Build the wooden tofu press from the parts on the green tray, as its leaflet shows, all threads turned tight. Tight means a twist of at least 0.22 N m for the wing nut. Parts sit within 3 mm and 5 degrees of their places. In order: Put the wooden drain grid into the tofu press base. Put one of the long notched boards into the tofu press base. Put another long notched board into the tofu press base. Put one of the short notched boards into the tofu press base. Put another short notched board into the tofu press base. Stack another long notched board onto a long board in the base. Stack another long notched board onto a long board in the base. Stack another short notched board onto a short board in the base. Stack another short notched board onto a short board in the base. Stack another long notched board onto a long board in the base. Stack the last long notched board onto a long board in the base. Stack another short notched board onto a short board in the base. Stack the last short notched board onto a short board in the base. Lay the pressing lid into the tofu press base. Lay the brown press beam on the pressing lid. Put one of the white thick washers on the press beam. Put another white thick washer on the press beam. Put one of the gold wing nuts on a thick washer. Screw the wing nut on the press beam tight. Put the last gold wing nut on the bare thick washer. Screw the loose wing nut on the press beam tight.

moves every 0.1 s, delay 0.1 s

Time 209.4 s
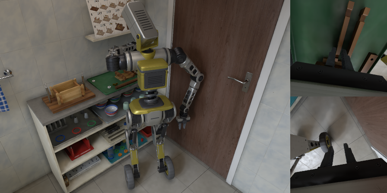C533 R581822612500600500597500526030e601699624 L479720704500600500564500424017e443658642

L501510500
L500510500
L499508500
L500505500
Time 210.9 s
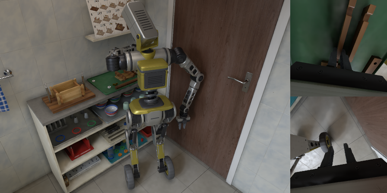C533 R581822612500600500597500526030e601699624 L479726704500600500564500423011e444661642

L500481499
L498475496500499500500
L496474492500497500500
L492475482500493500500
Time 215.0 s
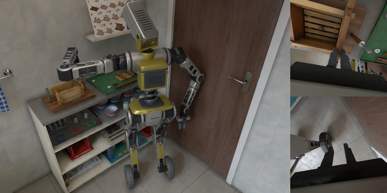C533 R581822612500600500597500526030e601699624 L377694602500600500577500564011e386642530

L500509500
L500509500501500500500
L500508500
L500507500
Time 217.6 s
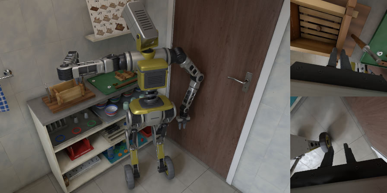C533 R581822612500600500597500526030e601699624 L378700602501600500576499565011e386641530

L499502501
L499502501500500500500
hold
hold
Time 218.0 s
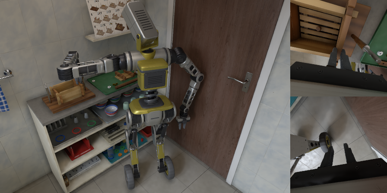C533 R581822612500600500597500526030e601699624 L378701602501600500576500565011e386641530

L500502501501501501500
L500502501501502501500
L500502501501502500500
L500502500501502500500
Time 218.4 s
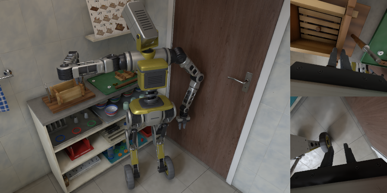C533 R581822612500600500597500526030e601699624 L378701602500600500577500563011e386641530

L500501499
L501501499500499500500
L500502499500497500500
L500502499500496500500
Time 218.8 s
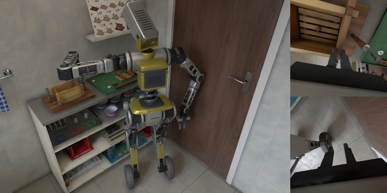C533 R581822612500600500597500526030e601699624 L378701602501600500577500564011e386641530

L499501500500496500500
hold
L499501501
L499501501501501501500
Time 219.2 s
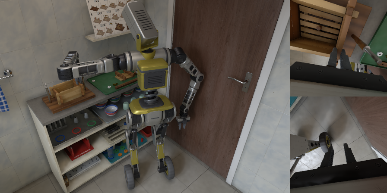C533 R581822612500600500597500526030e601699624 L378701601501600499575500566011e386641530

hold
L500501501501502501500
hold
hold
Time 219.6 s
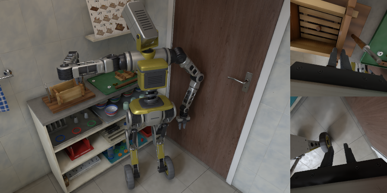C533 R581822612500600500597500526030e601699624 L378701602500600500576500565011e386641530

hold
L499501500500500500511
hold
hold
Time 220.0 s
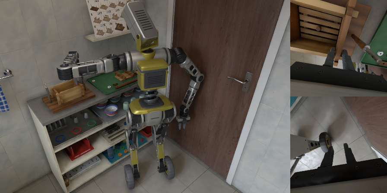C533 R581822612500600500597500526030e601699624 L378701602501600499576500565022e386641530

hold
L500500500
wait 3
L500491500
L501483500e500505499
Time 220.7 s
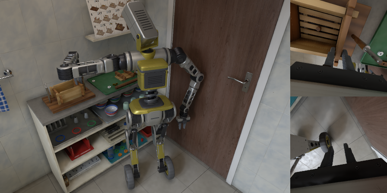C533 R581822612500600500597500526030e601699624 L378701601500600500576500565022e386641530

L503483502501501500500e500504500
L507488505500503500500
L516495510500506500500
L525502517500509500500
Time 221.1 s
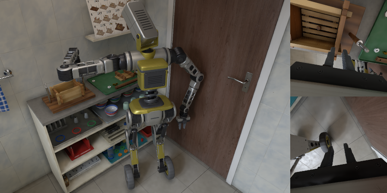C533 R581822612500600500597500526030e601699624 L380694603500600500578500562022e386642531

L533507524500512500500
L538510531500514500500
L540509535500516500500
L541508537500516500500
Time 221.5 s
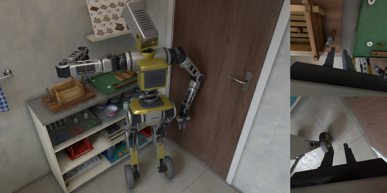C533 R581822612500600500597500526030e601699624 L394697615500600500589500546022e380643541

L541507538500516500500
L541507538500517499500
L541508538500517499500
L541509537501516500500e505506561
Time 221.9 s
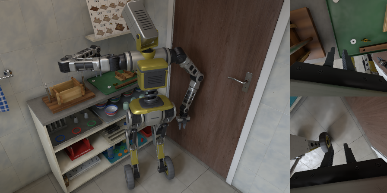C533 R581822612500600500597500526030e601699624 L412701631500600499597500523022e375647566

L541509536501516500500
L541509536501517500500
L542510536500517500500
L542509536500516500500
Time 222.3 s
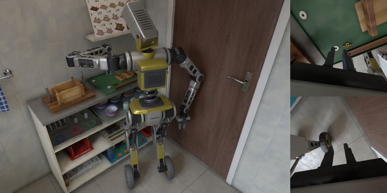C533 R581822612500600500597500526030e601699624 L428704645500600500600500501022e379650592

L542509536500516499500
L542509536501517499500e532503546
L542509537501517500500
L541508537501516500500
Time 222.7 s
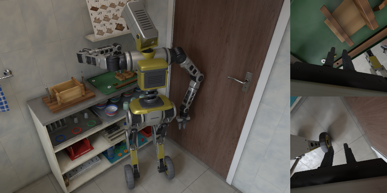C533 R581822612500600500597500526030e601699624 L448709663500600500596500473022e391653615

L541509537500516500500
L541510536501517500500
L542511536501517499500
L541511536501516499500
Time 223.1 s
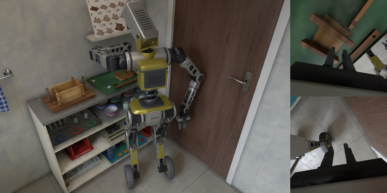C533 R581822612500600500597500526030e601699624 L466713679500600500587500450022e409655631

L541509537501516500500
L541507536501516500500
L536506532501515500500
L529507527501513500500
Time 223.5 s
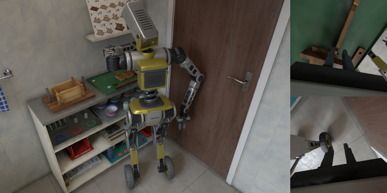C533 R581822612500600500597500526030e601699624 L484717695500600499572500431022e433657641

L519509519501508500500
L510509511501504500500
L502506505
L500503502500501499500
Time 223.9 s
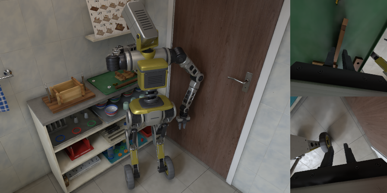C533 R581822612500600500597500526030e601699624 L492720701500600500564500423022e450657643

hold
hold
L499503500
L499507500
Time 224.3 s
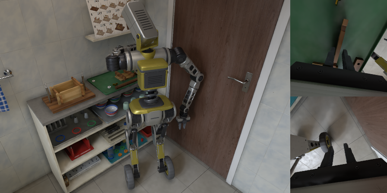C533 R581822612500600500597500526030e601699624 L491720702500600500564499423022e451658642

L500510500
L500510500
L500508500
L500506500
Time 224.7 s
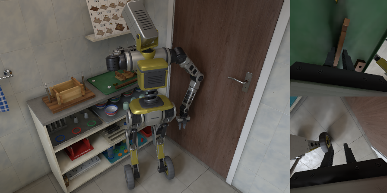C533 R581822612500600500597500526030e601699624 L491724702500600500564500423022e451660642

hold
hold
hold
L500500500500500500478
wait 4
